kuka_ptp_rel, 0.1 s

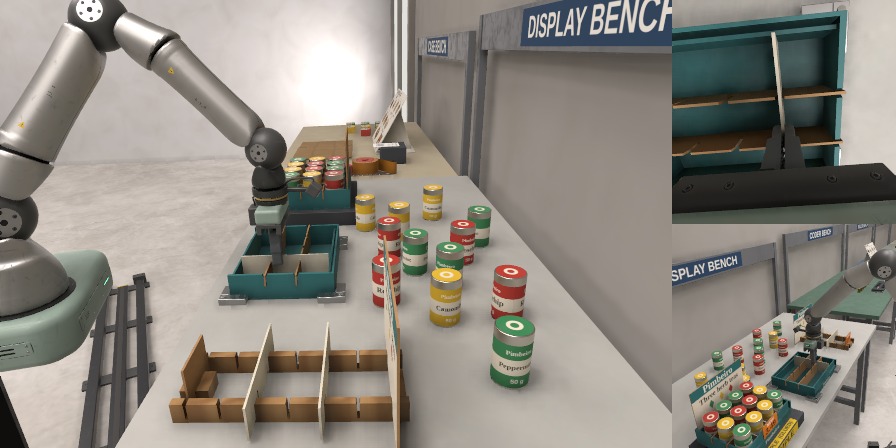R joints -32 33 -40 113 30 45 -11, 508 0 58, 0 0 -100, -26 -97 0, 2. Torso joints 479. Base. Camera 467 -835 449, 18 91 -36, 98 -21 -5

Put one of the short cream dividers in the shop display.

PTP_REL {A1 0.18, A2 0.18, A3 0.19, A4 0.08, A5 0.19, A6 -0.26, A7 -0.17}
GRIP(0.0)
